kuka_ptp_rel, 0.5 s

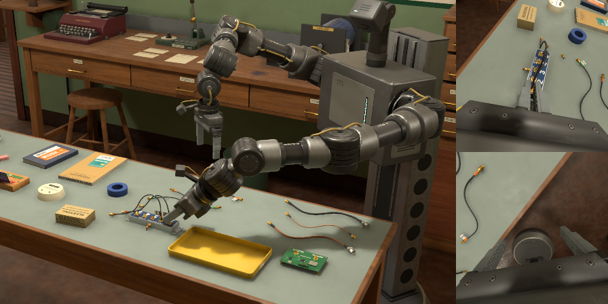R joints 115 11 -111 82 -78 27 159, 575 -123 83, 0 0 -100, 0 -100 0, 110. L joints 90 19 -91 42 -45 18 74, 818 162 39, 50 -53 -68, -73 -69 -1, 7. Torso joints 552. Camera 1332 1505 849, -42 -82 -40, -89 45 2

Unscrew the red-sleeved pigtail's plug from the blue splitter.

R: PTP_REL {A1 1.12, A2 -0.22, A3 0.33, A4 -0.13, A5 -0.76, A6 0.93, A7 -0.19}
L: PTP_REL {A1 0.12, A2 -2.45, A3 3.57, A4 15.35, A5 -8.02, A6 -41.47, A7 39.37}
L: GRIP(0.4)
SET_torso({t1 -9.9})
